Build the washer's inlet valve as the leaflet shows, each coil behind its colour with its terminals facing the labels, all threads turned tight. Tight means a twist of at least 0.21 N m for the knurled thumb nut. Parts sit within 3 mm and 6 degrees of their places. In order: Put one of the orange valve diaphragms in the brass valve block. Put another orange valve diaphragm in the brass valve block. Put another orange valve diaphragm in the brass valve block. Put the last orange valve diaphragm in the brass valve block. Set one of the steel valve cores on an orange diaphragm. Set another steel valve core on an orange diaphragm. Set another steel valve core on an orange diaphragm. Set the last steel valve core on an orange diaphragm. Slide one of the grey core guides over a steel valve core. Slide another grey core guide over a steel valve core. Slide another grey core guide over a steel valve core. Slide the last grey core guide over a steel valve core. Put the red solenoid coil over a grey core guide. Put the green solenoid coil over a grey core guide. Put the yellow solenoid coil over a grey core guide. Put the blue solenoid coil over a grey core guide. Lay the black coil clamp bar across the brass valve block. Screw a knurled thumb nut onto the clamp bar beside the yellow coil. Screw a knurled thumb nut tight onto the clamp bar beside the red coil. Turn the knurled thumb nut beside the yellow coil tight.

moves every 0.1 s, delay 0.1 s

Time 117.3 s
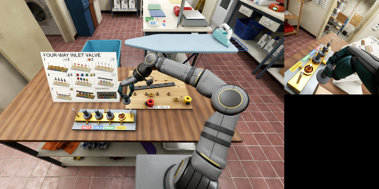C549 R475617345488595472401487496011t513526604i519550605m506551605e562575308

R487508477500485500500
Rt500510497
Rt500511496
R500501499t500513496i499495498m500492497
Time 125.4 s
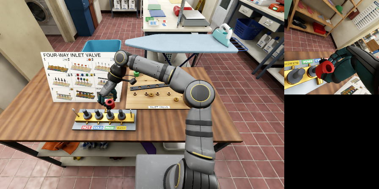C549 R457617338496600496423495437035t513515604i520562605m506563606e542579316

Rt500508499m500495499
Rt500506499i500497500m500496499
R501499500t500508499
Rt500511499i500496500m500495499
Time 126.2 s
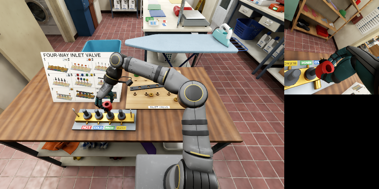C549 R454619337496600496427494432036t513514605i520562605m506563606e540580317

hold
Rt500508499i500497500
R501499500t500511498i499496499m500495498
hold
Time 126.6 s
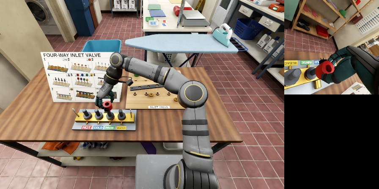C549 R455619337496600496427494432036t513514604i520562606m506563606e540580317

Rt501510499
Rt501510499m500494499
Rt501513498i499494499m500493498 B500504500
Rt501514497m500492498 B499516500
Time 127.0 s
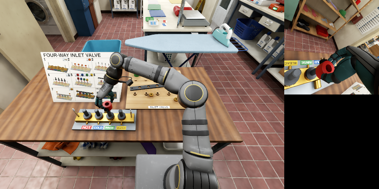C549 R455619337496600496427494432036t513514605i520562605m506563605e540580317

R500499500t500513498m500493498 B499533501
Rt500512498 B498547501
B498555501
Rt500511498i500495499 B497554500
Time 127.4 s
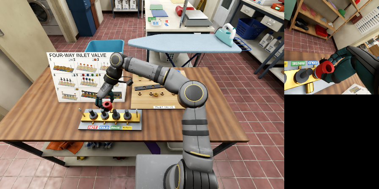C549 R454619337496600496427494432035t513515604i519562605m506563605e539580317

B498546501
Rm500494498 B499532501
R504498500500500500500m500494499 B500515500
hold
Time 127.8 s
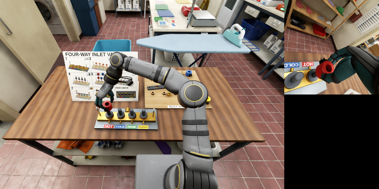C549 R455619337496600496427495432035t513514604i520562605m506563605e541580317

hold
hold
R498500500
hold
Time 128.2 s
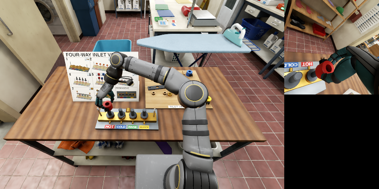C549 R455619337496600496427495432035t513514604i520562605m506563606e539580317

Rt500510498
hold
Rt500510499i499496500
Rt500511499
Rt500512498
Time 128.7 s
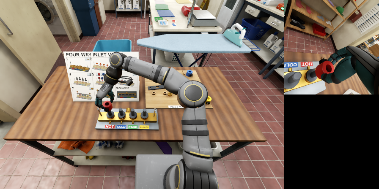C549 R455619337496600496427495432035t513514604i520562605m506563606e539580317

Rt500511498
Rt500508499i500496499m500495499
Rt500506499i500497499m500496499
hold
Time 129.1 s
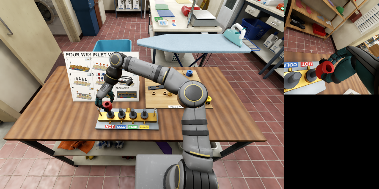C549 R455619337496600496427495432035t513514604i520562606m506563606e539580317

R500501499499499500500i499498500
R499503498498498499500t500510499i499497500m500495499
R499508498t500513498i499495499m500494498
R500512499
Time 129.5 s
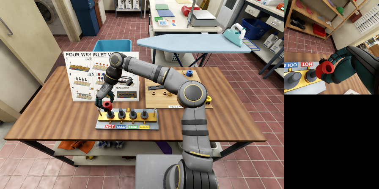C549 R454619337496600495427494432036t513514604i520562606m506563606e539580317

R500517499t500510498
R501521500t500509499i500496500
R501523500t501510499
R501523500t501512498i500496499
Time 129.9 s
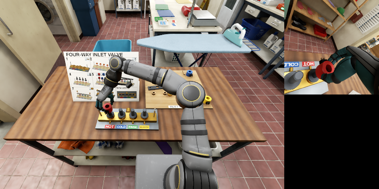C549 R454624337497600494428494431035t513514604i520562605m506563605e539582318

R501523500t501511499i499496499
R501522500t500509499i499497499m500495499
R501516500t500508499m500496499
hold
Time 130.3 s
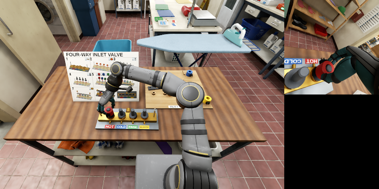C549 R454631336497600494428494431035t513514605i520562605m506563605e539584319

hold
Rm500495499
Rt500511498i500496499
Ri500495499m500494498
Rt500509499i500496500m500495499
Rt500503500i499499500m500498500
R501499500t500499500i499501500m500501500
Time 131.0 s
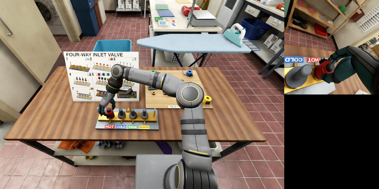C549 R454633337497600494428494431036t513514605i520562605m506563606e540585320

Rt500498500i500502500m500501500
Rt500498500i500502500m500502500
Rt500497500i500503500m500503500
R501497500t500495500i500506500m500506500
R502487498t500490500i500511500m500511500
R504473496500503500500i500510500
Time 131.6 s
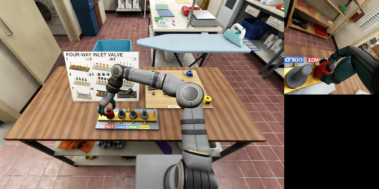C549 R454633337497600494428494431043t513510605i520566605m506567606e540585320

R513456488500510501500i500507500
R524442479500518501500e541463472
R540436475499525502500
R551436476499528502500
